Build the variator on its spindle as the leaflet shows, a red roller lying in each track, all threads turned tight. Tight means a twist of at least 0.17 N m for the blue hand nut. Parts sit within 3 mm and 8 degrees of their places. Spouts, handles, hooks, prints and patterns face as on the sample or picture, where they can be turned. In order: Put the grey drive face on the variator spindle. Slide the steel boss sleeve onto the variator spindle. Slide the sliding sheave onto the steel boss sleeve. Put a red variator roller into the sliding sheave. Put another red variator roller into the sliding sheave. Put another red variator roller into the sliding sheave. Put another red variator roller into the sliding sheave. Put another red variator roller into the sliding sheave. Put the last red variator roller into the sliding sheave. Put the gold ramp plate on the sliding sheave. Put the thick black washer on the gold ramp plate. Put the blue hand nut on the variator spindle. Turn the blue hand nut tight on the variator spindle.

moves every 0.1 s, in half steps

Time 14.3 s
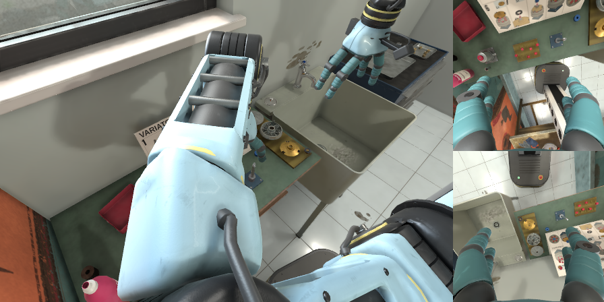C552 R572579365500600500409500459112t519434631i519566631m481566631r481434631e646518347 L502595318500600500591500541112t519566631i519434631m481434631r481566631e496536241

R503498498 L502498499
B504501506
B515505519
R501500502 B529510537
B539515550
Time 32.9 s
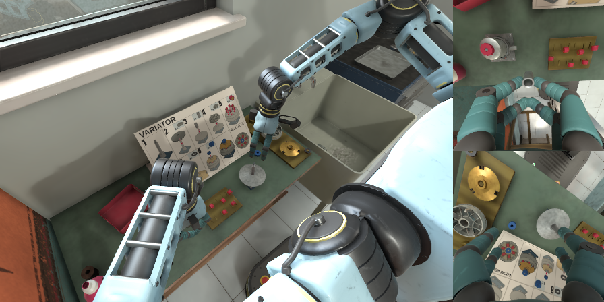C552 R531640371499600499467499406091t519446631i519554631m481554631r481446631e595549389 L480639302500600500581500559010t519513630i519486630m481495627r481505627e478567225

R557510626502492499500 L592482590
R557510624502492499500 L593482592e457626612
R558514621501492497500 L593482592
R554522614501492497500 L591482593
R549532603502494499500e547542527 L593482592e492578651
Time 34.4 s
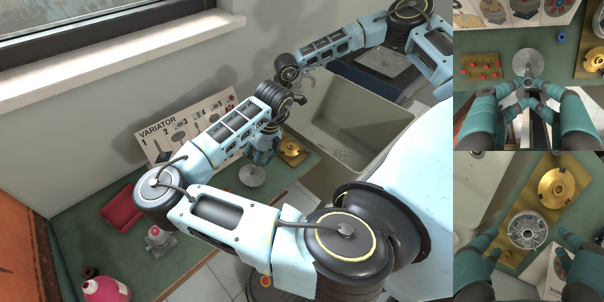C552 R545650404500600499474499403091t519446631i519554631m481554631r481446631e614559400 L526636349500600500581500559010t519513630i519486630m481495627r481505627e474592294

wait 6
L499500498
hold
hold
L501498497
hold
hold
L501504497499500503500
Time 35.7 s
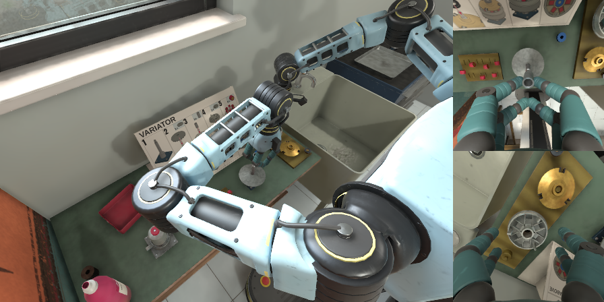C552 R545650404500600499474499403091t519446631i519554631m481554631r481446631e614559400 L526636349500600500581500559010t519513630i519486630m481495627r481505627e474592294

L499512498498500505500t500481491i500532480
L499518498498500505500
L502520499
L502520499
L502522499
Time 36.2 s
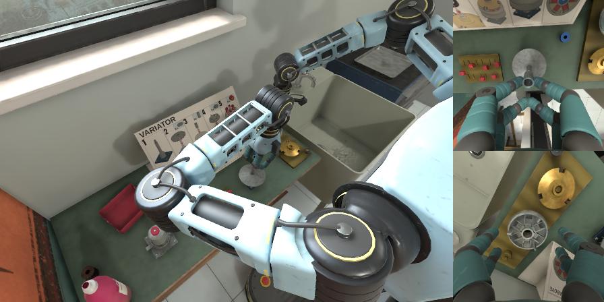C552 R545650404500600499474499403091t519446631i519554631m481554631r481446631e614559400 L526639349498600499581502559010t519513630i519486630m481495627r481505627e475593294

L501520497
L501516497
L501510497
hold
hold
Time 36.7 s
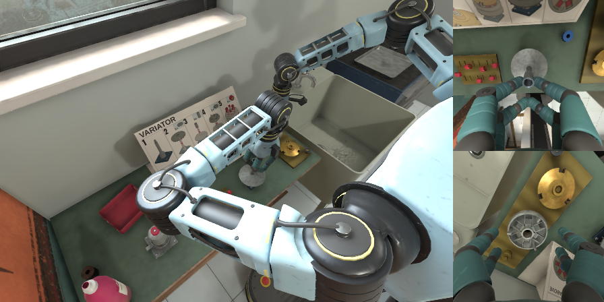C552 R545650404500600499474499403091t519446631i519554631m481554631r481446631e614559400 L526643349498600499581502559010t519513630i519486630m481495627r481505627e475595294

hold
R500512500502500499500 L500514500
R501526502 L500528500
R501536502502502499500 L501538497
R502538499e493528503 L501538497
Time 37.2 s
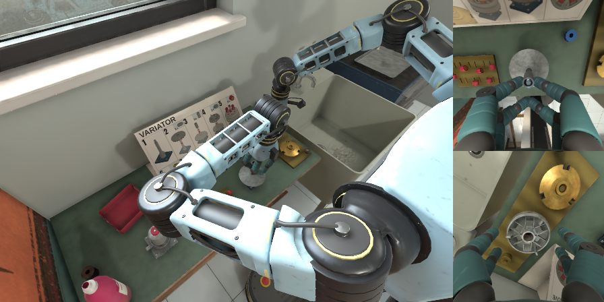C552 R545654404500600500474500403091t519446631i519554631m481554631r481446631e612561400 L526647349498600499581502559010t519513630i519486630m481495627r481505627e475596293

R502534499e495532504 L501532497
R501530497e500532504 L501526497
R500522500 L501520497
R501516497 L499516498
R501508497
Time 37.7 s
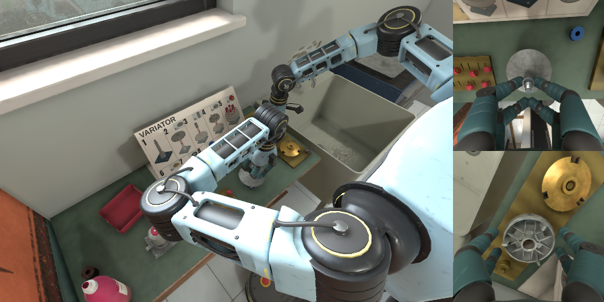C552 R545659405500600500473500404091t519446631i519554631m481554631r481446631e612566401 L526652349498600499581502559010t519513630i519486630m481495627r481505627e476598293

R501504497
hold
Rt500506500i500493500m500493500r500507500 Lt500485494i500526486m500517490r500483490
Rt500503500i500494501m500494501r500506501 Lt500495498i500509496m500506497r500494497
Rt500516500i500475500m500475500r500525500 Lt500501500i500499500m500499500r500501500
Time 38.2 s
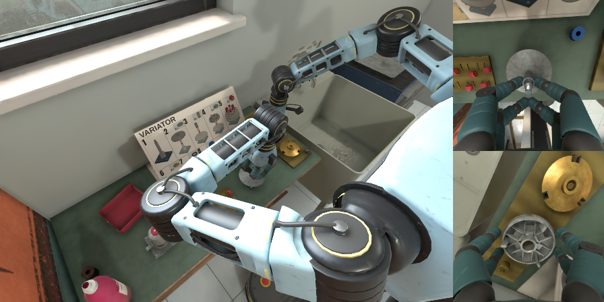C552 R545660405500600500473500404082t519450631i519548631m481548631r481451631e612567401 L525653349498600499581502559012t519514630i519486630m481494628r481506628e476598293

Rt500505500i500495500m500495500r500505500 Lt500503500i500497500m500497500r500503500
Rt500504500i500501500m500501500r500503500 Lt500504500i500495500m500495500r500505500
Rt500511499i500483498m500484498r500518498 Lt500506500i500494500m500490502r500510502
Rt500526496i500459491m500460491r500540491 Lm500489502r500511502
Rt500538490i500442477m500442477r500556478 Lt500502501m500491503r500509503
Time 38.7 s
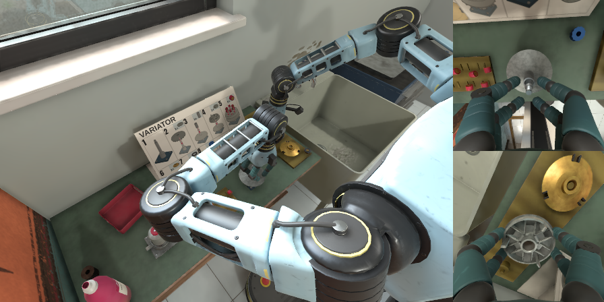C552 R545660405500600500473500404069t519458631i519543631m481543631r481458631e612567401 L525653349498600499581502559025t519521630i519479631m481484629r481516629e476598292

Rt500532493i500449483m500449483r500549484 Lm500494502r500506502
Rt499525496i500458489m500459489r500540490
Rt499517499i500468495m500469495r500530495 Lm500498501r500502501
Rt499510500i500479498m500479498r500519498 Lr500502500
Rt499507500i500484499m500484499r500514499 Lm500499500
Rt499506500i500486499m500486499r500513499 Lm500499500r500501500
Rt500509500i500481499m500482499r500517499 Lt500501500
Rt500513500i500477498m500478498r500522498 L502490499
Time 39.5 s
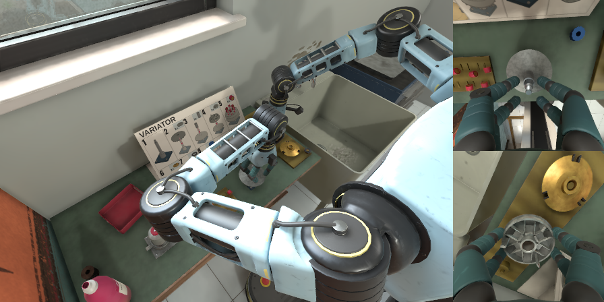C552 R545660405500600500473500404070t519456631i519543631m481543631r481457631e612567401 L525653349498600499581502559026t519521631i519479631m481479631r481521631e476598292

Rt500515499i500475497m500475497r500524497 L502472499
Rr500525497 L501452497500502500500t500496499i500504499m500505499r500495499
L498434496498506501500t500485495i500520493m500521492r500479492
R501488497t499514499i500476497m500477497r500524497 L484436483497518499500t500496499i500505499m500506499r500494499
R501470497t499513500i500478498m500478498r500522498 L461450467497534497500t500486495i500521492m500521491r500479491
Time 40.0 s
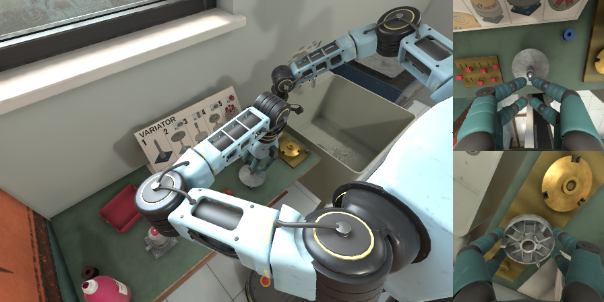C552 R545659405500600500473500404069t519457631i519543631m481542631r481457631e612567401 L524642348498600499584502554007t519513629i519489628m481491628r481510628e475594293

R500442496 L440474450494552496500t500505503i500493504m500492504r500508504
R498412490 L426494439492566497500
R489396472i500476497m500477497r500524497 L424508436490576498500t500508503m500489504
R478400442t500515499i500474496m500474496r500526497 L425514437488580499500i500494502
R465420413t500516499i500473496m500473496r500527497 L429516440488580499500
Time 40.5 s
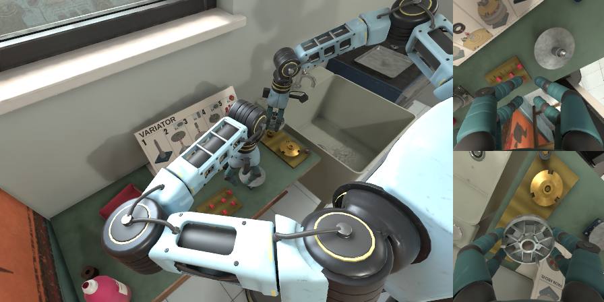C552 R543642399500600501473500404069t519457631i519542631m481542631r481457631e614559400 L509642336498600494600502507017t519517631i519484631m481483631r481517631e468590277

R455446391 L430516442487580500500r500501500
R449468378m500474497 L430516442487582501500
R446480373t499515499i500475497m500475497r500525497 L431516441487582501500
R445486371 L430518442488582503500
R445486371 L429520440489580505500
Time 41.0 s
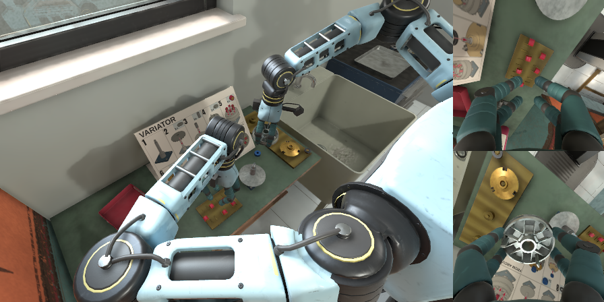C552 R532636374500600501473501404069t519457631i519542631m481542631r481457631e602554395 L494645324492599488587501451018t519517631i519483631m481483631r481517631e467587263

R450490376e420492451 L431530439490580507500
R453498383 L434546442492576506500
R462508407 L448556453494562505500
R476520438 L470556472495544504500
R489524470 L487542486497526503500
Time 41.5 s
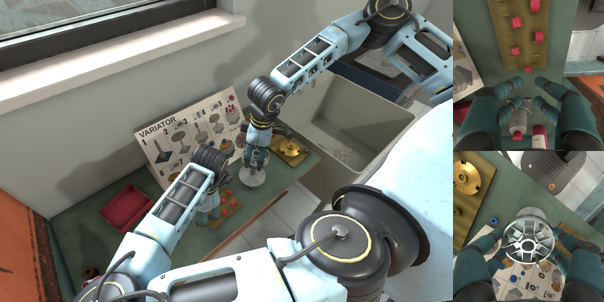C552 R523637354501600501473501404069t519457631i519542631m481542631r481457631e587553385 L482656314484598489556500417018t519517631i519483631m481483631r481517631e468585250

L498522496
L502508499
R504500498
hold
hold
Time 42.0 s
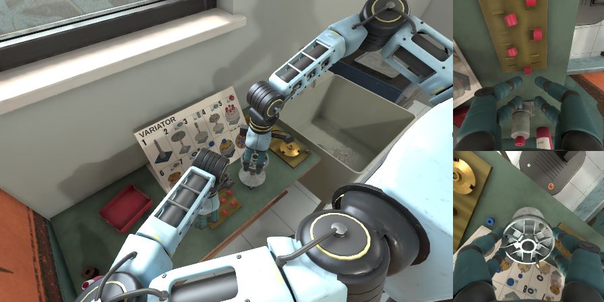C552 R522639353500600500473500404069t519457631i519542631m481542631r481457631e586554384 L482658314483598489554500416018t519517631i519483631m481483631r481517631e468586250

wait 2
R503498501 L504498500
L505498502
R503498501
L503498501
hold
